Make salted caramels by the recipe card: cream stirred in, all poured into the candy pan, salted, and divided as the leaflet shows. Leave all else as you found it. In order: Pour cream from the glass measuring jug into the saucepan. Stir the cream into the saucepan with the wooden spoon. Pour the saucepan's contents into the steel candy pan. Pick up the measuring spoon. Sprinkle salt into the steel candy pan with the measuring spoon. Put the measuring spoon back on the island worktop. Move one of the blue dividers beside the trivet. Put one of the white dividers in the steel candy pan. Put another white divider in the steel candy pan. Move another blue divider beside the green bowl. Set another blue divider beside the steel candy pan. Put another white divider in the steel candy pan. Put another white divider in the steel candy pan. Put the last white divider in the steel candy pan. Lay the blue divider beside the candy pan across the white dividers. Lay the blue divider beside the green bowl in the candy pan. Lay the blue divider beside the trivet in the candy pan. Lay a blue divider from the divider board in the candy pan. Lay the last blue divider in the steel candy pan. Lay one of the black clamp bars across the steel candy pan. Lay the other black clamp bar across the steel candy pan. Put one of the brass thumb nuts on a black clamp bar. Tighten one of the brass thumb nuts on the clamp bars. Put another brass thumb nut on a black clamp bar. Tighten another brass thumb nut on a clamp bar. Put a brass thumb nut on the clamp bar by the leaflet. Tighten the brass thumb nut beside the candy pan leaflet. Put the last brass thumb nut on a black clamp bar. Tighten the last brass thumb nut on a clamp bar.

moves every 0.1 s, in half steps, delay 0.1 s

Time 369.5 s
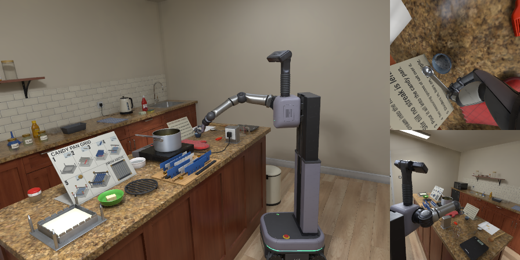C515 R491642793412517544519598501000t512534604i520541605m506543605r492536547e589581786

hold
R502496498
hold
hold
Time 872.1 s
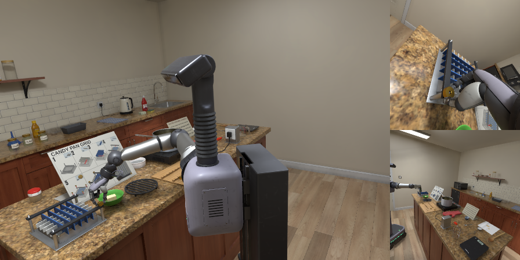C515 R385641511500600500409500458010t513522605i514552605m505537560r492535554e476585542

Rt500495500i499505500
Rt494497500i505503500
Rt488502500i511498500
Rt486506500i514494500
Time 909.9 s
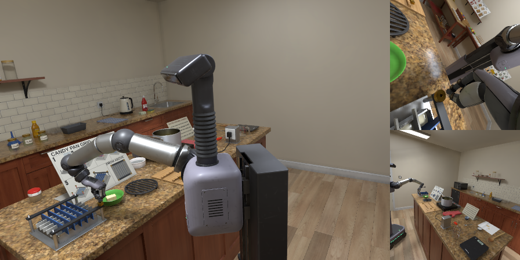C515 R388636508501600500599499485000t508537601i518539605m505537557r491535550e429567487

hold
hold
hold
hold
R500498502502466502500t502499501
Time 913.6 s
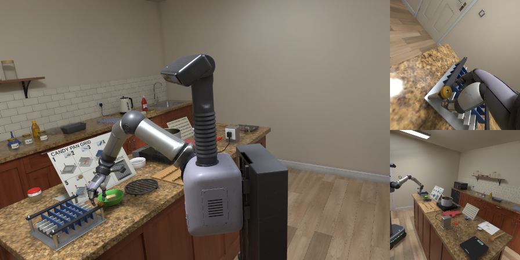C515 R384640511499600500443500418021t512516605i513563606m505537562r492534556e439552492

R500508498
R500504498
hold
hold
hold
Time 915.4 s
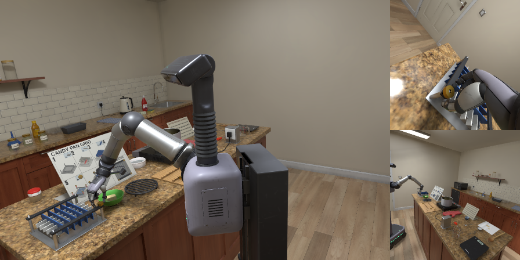C515 R384642511500600500442500418021t512516605i513562605m505537562r492534556e438553492

hold
hold
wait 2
Rt500503500i500495500
Rt500506500i500493500
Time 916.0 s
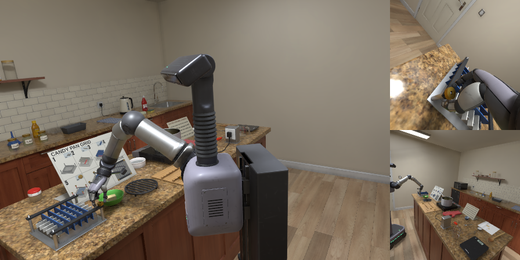C515 R385641510500600499442500419021t512516605i513563606m505537562r492534556e438552491

Ri500492500
Rt500505500i500492500
Rt500505500i500492500
Rt500501500i500496499
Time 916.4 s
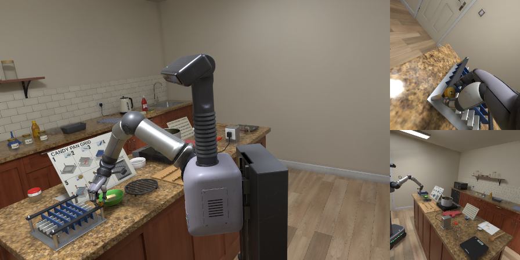C515 R385641510500600499442500419012t512522605i513555606m505537562r492534556e438552491

Rt501507498i502490497r500500499
Rt502515495i503484493m500500497r500500497
Rt502521493i504478491
hold
Rm500500497r500500498
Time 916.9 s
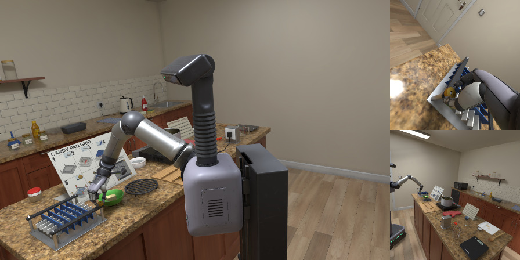C515 R385641510500600499442500419009t513523604i513552606m505537560r492534553e438552491

Rr500500498
Rm500500497r500500498
hold
Rm500500498r500500498
hold
Rm500500498r500501498
hold
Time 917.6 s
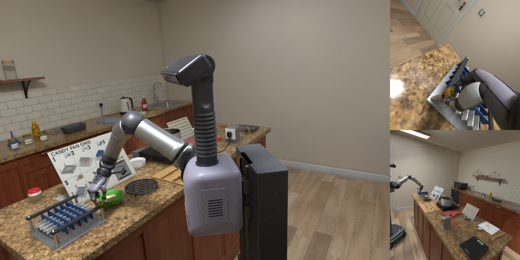C515 R385641510500600499442500419009t513523604i513553606m505537555r492535549e438552491

hold
R502496498502522500500m500501498r500501499e510486497
R502496498502546500500
R502496498500562500500
R502496498500566500500
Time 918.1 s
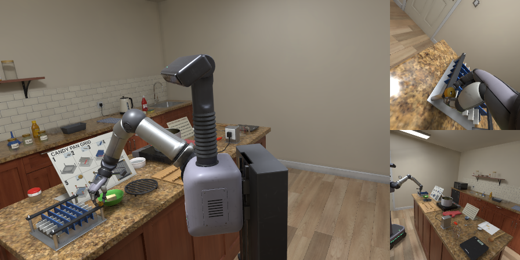C515 R385641510500600500429500430010t511523604i513552606m505538553r491536548e440550491

R502496500500566500500
R502496500502566500500t508519494i503480492r500501499
R502496500502566500500
R502498500500564500500t512519494
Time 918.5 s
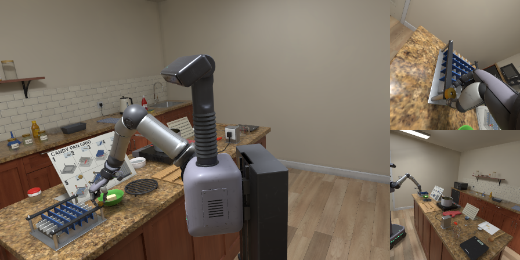C515 R385641510500600500407500464008t506524604i518551606m505538552r491536547e442545486

R504496498500552500500
R504496496500536500500t514519494i496480491
R502496496502526500500
R502496498502524500500t518519494
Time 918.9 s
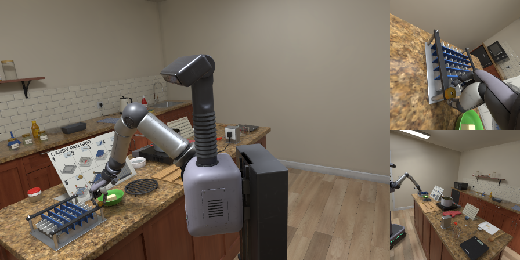C515 R385641510500600499400500493008t504524603i516551606m505538552r491537547e444543481

R504498502500494500500i502482492
Ri503483493
hold
hold
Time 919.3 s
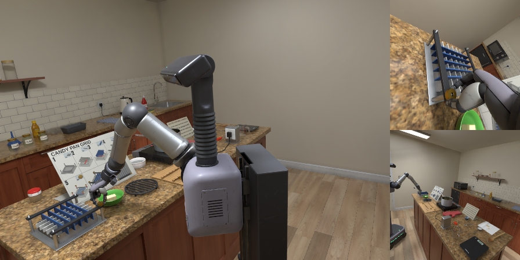C515 R385641510500600499400500492010t506523604i513552605m506538552r491537547e444543480

hold
hold
hold
hold
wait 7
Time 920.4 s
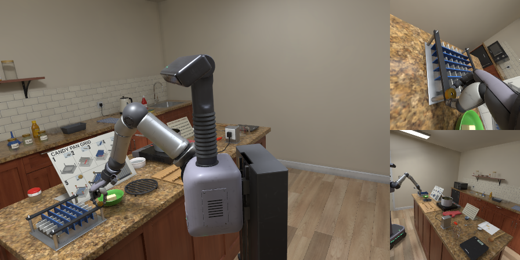C515 R385641510500600499400500491010t506523604i514552605m506538552r491537547e444543481

hold
R502498498500500500500
hold
hold
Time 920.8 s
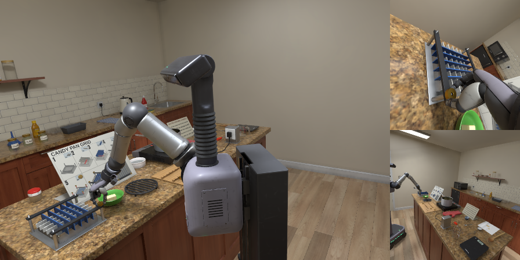C515 R385641510500600499400500491010t506523604i514552605m506538552r491537547e444543481

hold
R502498498500500500500
hold
hold
hold
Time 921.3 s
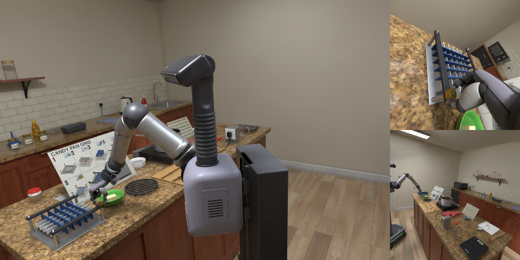C515 R385641510500600499400500490010t506523604i514552605m506538552r491537547e444543481

Rt511515496i501487496
Rt504504499i500496499
Rt500499500i500501500
Rt501498500i500502500
Rt502497500i500503500
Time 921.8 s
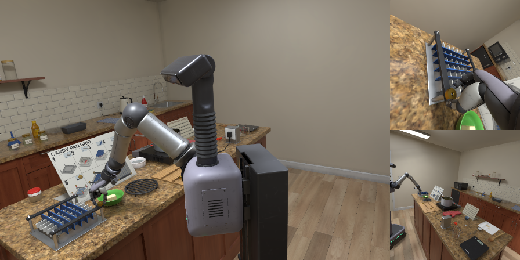C515 R385641510500600499400500490011t505522604i514552606m506538552r491537547e444543481

Rt502496500i500505500
Rt504491500i499512499m500499504r500499504
Rt505494500i499512499m500498506r500497505
Rt504497501i499506500m500499507r500498505
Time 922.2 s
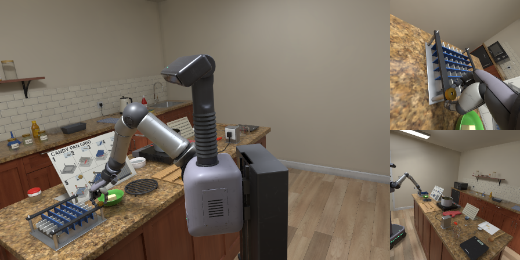C515 R385641510500600499400500491019t507517604i514559606m506538553r492536547e444543481

Rt503500500m500500505r500499504
R502494498t502501500m500500504r500500504
R502484500502502500500i500499500
R504466500
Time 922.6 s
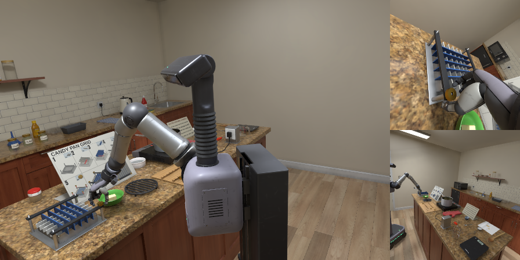C515 R385641510500600499400500491025t512514604i513565605m506537561r492534554e444543481

R504440500
R504424498
R502440498
hold
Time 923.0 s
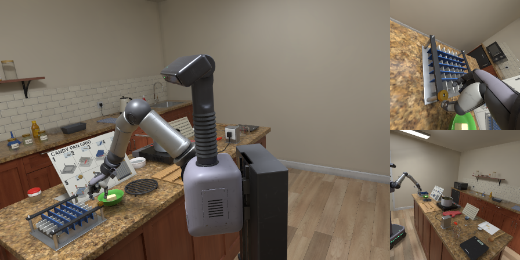C515 R385633510500600500400500492024t512514604i513565605m505536562r492534555e448539477

R500492498
hold
hold
B499499498
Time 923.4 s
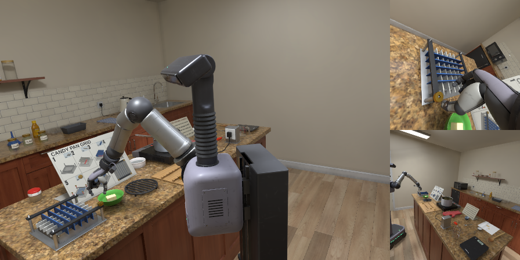C515 R385629510500600500400500492024t512514604i513565605m506536562r492534555e449538475

B495496489
B487491474
B479485458
B472480445
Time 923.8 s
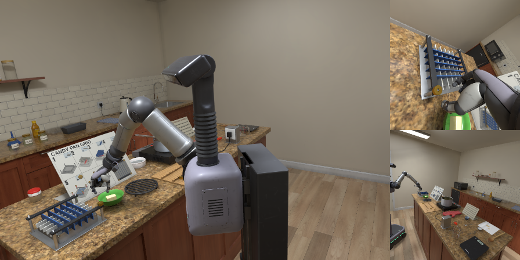C515 R390629516501600500400501495024t512514604i513565605m505536562r492534555e453538480

B468477437
B466477434
B468478436
R499498494500500500500 B472481444
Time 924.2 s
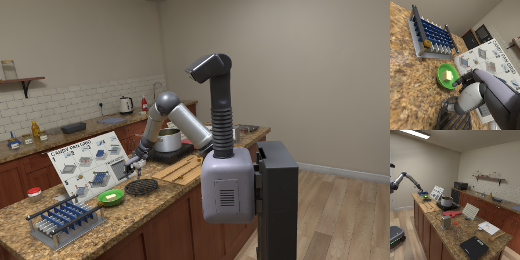C515 R420629548500600499401500513024t512514604i513565605m505536562r492534555e474537500

B478485457
B486490472
hold
hold
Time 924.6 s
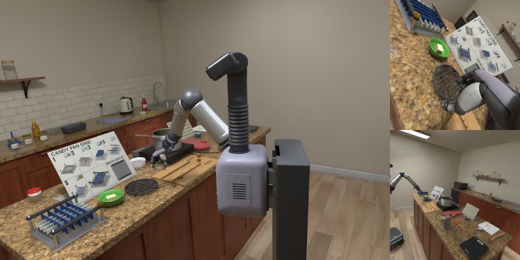C515 R446629567500600499404500527024t512514604i513565605m506536562r492534555e493537512

hold
hold
hold
hold
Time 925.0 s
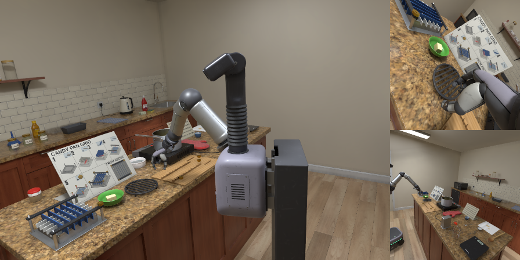C515 R445629567500600499404500527024t512514604i513565605m506536562r492534555e493538512

hold
hold
R516506520500476500500
R536514544500454500500
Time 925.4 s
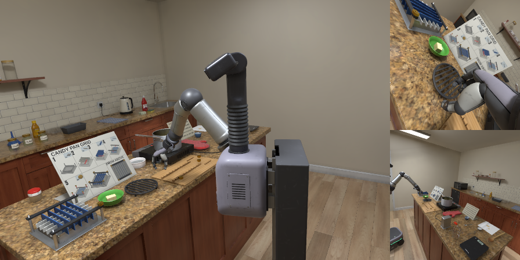C515 R445629567500600499404500527024t512514604i513565605m506536562r492534555e493538513

R549522566500438500500
R551526570500434500500
R551524566502432500500
R552522564502434500500
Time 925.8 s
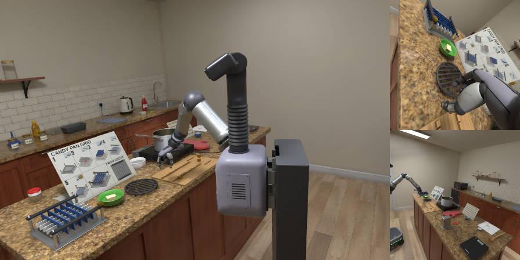C515 R452632577500600499400500494024t512514604i513565605m506536562r492534555e495542527

R552522562502434500500
R552522564500434500500
R548522561500436500500
R544520557500444500500
